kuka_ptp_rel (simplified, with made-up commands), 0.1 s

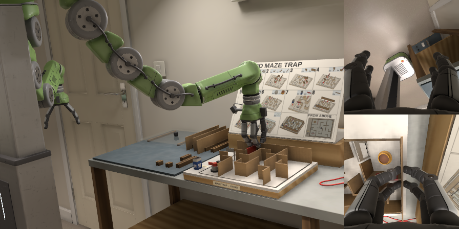R joints 27 35 1 66 137 125 108, 562 -442 74, 4 0 -100, 100 2 4, 0, tips 18 -6 147, 18 9 146, -18 9 146, -18 -7 146. L joints 46 -24 70 66 120 147 -139, 341 467 137, 0 0 -100, 83 -55 0, 126, tips 18 74 147, 18 -74 147, -18 -74 147, -18 74 147. Torso joints 784. Base. Camera -624 -1189 462, 71 68 -18, 68 -73 -10

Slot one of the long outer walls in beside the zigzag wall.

R: GRIP(1.4)
R: SET_thumb({thumb_x 0.0, thumb_y -1.1, thumb_z -0.5})
R: SET_index({index_x 0.0, index_y 1.4, index_z -0.5})
R: SET_middle({middle_x 0.0, middle_y 1.4, middle_z -0.5})
R: SET_ring({ring_x 0.0, ring_y -1.1, ring_z -0.6})
